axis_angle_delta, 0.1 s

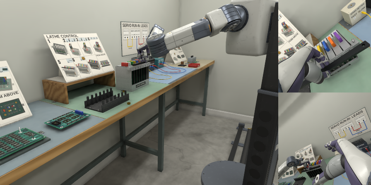R 470 -205 1233, 2 97 -23, 95 5 32, 96, tips 15 -12 123, 21 106 124, 4 106 125, -13 107 122, -28 104 102. L 609 285 1018, 0 0 -100, -94 -33 0, 11, tips 15 -32 124, 24 -58 125, 6 -58 125, -10 -42 56, -22 -42 51. Base. Camera -468 1159 1216, 76 -58 -29, -61 -79 -1

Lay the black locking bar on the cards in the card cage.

right position: 0.0 0.0 0.0; thumb: 0.0 0.0 0.0
left position: 2.8 1.4 1.5; rotation: 0.00 0.00 1.00 0.5; gripper: 0.0; thumb: 0.2 -1.3 -0.4; index: -0.1 0.6 -0.2; middle: -0.1 0.6 -0.3; ring: -0.1 -0.1 -0.1; little: 0.1 0.1 0.1
base: 0.0 0.0 0.0
